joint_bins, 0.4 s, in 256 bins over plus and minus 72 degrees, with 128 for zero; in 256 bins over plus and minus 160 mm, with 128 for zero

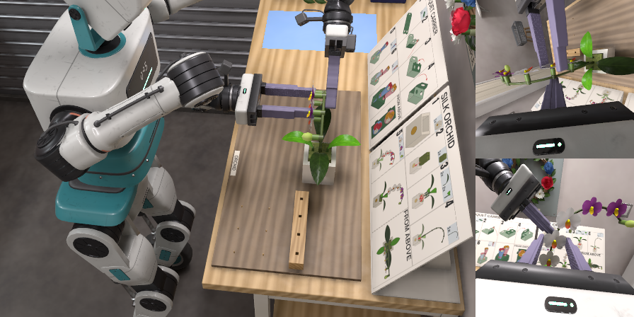R joints 120 -13 -126 115 32 -103 -38, 519 41 270, 100 1 0, 1 -100 -2, 56. L joints 96 34 -85 70 133 -70 33, 566 42 271, 0 -77 -64, 0 64 -77, 0. Torso joints 381. Base. Camera 549 -896 1149, -15 64 -75, 99 16 -6

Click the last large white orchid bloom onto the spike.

129 130 128 126 128 131 126 94 129 128 127 128 131 126 128 0 125 128 128 128
